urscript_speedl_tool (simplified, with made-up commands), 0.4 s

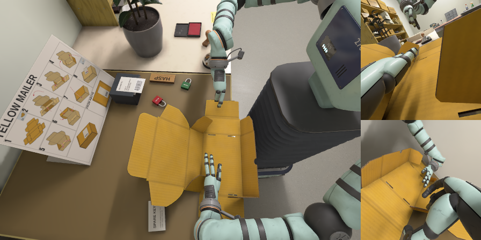R 103 569 359, -1 99 -16, -10 -16 -98, 40, tips 13 3 97, 13 76 98, 5 36 63. L 83 681 93, 30 85 44, 24 38 -90, 24, tips 46 -87 62, 22 -120 82, 4 -129 86. Base. Camera 680, -6 90 44, 100 7 0

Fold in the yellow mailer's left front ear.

right: speedl(in_tool([0.001, -0.001, 0.000, 0.00, 0.00, 0.00]), a=5)
right: rq_move(129)
right: set_thumb([0.000, 0.000, 0.000])
right: set_index([0.000, 0.000, 0.000])
right: set_middle([0.000, 0.000, 0.000])
left: speedl(in_tool([0.021, -0.023, -0.049, 0.00, 0.00, 0.00]), a=5)
left: rq_move(178)
left: set_thumb([0.000, 0.000, 0.000])
left: set_index([0.000, 0.000, 0.000])
left: set_middle([0.000, 0.000, 0.000])
set_base([0.000, 0.000, 0.000])
